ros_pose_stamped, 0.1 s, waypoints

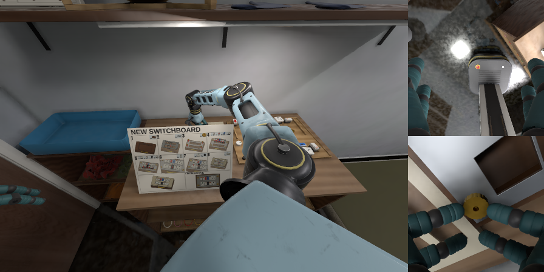R 502 -552 44, 0 -6 -100, 100 9 0, 20, tips 19 -18 109, 19 18 108, -19 11 113, -19 -17 107. L 523 142 271, 0 0 -100, 0 -100 0, 112, tips 19 66 131, 19 -66 131, -19 -66 131, -19 66 131. Base. Head -54 46. Camera 101 -66 626, 40 -57 -72, -81 -58 0
right_pose: {position: {x: 0.5020, y: -0.5520, z: 0.0436}, orientation: {x: 0.674, y: 0.738, z: -0.019, w: 0.020}}
right_gripper: {position: 0.0199}
right_thumb: {thumb_x: 0.0185, thumb_y: -0.0183, thumb_z: 0.1087}
right_index: {index_x: 0.0186, index_y: 0.0178, index_z: 0.1080}
right_middle: {middle_x: -0.0186, middle_y: 0.0105, middle_z: 0.1126}
right_ring: {ring_x: -0.0186, ring_y: -0.0174, ring_z: 0.1075}
left_pose: {position: {x: 0.5232, y: 0.1421, z: 0.2706}, orientation: {x: -1.000, y: 0.000, z: 0.001, w: 0.001}}
left_gripper: {position: 0.1117}
left_thumb: {thumb_x: 0.0186, thumb_y: 0.0661, thumb_z: 0.1310}
left_index: {index_x: 0.0186, index_y: -0.0661, index_z: 0.1310}
left_middle: {middle_x: -0.0186, middle_y: -0.0661, middle_z: 0.1310}
left_ring: {ring_x: -0.0186, ring_y: 0.0661, ring_z: 0.1310}
base: {forward: 0.0000, left: 0.0000, turn_left: 0.000}
head: {pan: -0.949, tilt: 0.799}

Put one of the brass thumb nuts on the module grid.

right_pose: {position: {x: 0.5061, y: -0.5512, z: 0.0438}, orientation: {x: 0.579, y: 0.815, z: -0.016, w: 0.021}}
right_gripper: {position: 0.0269}
right_thumb: {thumb_x: 0.0185, thumb_y: -0.0233, thumb_z: 0.1087}
right_index: {index_x: 0.0186, index_y: 0.0228, index_z: 0.1080}
right_middle: {middle_x: -0.0186, middle_y: 0.0155, middle_z: 0.1126}
right_ring: {ring_x: -0.0186, ring_y: -0.0224, ring_z: 0.1075}
left_pose: {position: {x: 0.5236, y: 0.1418, z: 0.2699}, orientation: {x: -1.000, y: 0.000, z: 0.000, w: 0.000}}
head: {pan: -0.946, tilt: 0.799}
